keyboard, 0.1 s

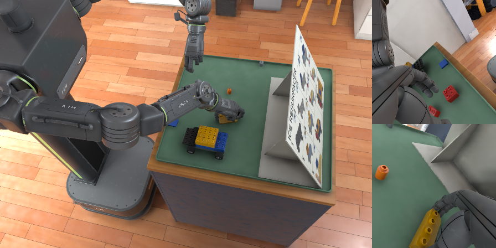R 59 936 594, 0 100 0, 100 0 9, 63, tips 13 2 104, 20 78 105, 5 78 105, -9 34 55, -18 32 50. L -59 838 767, 0 100 -1, 24 0 97, 44, tips 13 -11 104, 20 -67 105, 5 -68 105, -8 -34 55, -18 -33 50. Base. Camera 958, -8 85 52, 100 10 0

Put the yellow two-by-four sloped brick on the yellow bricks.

R> x18 index 0 1 0 L> x1
